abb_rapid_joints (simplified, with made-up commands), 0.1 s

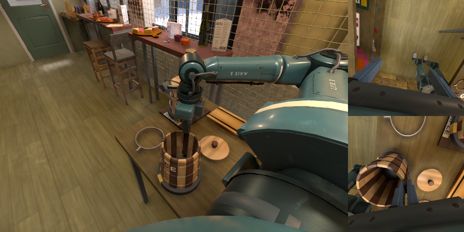R joints 87 84 -88 129 -91 90 19, 328 -337 1051, 0 0 -100, 44 -90 0, 7. L joints -6 124 22 95 126 -100 17, 372 412 1297, 0 0 -100, 0 -100 0, 110. Torso joints 487. Base. Head -43 41. Camera 91 -57 1423, 55 -51 -66, -68 -73 0
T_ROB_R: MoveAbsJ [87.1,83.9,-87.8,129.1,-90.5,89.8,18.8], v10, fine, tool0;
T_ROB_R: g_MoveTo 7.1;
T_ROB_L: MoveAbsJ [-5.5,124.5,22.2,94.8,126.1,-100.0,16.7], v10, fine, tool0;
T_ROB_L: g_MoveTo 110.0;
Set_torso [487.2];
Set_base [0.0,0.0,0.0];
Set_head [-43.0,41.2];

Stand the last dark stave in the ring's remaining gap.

T_ROB_R: MoveAbsJ [87.1,83.8,-87.8,129.2,-90.5,89.8,19.2], v10, fine, tool0;
T_ROB_R: g_MoveTo 0.1;
Set_base [0.1,0.0,0.0];
Set_head [-42.9,41.2];
